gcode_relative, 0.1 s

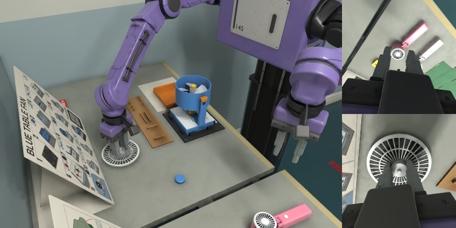R 623 -87 24, 0 0 -100, -95 -30 0, 28. L 409 335 206, 0 0 -100, -30 95 0, 32. Base. Camera 904 519 668, -50 -61 -61, -78 63 0

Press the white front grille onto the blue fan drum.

T1 G91 G1 X-3.3 Y0.0 Z14.7 A0.1 B0.2 C0.5 S0.0
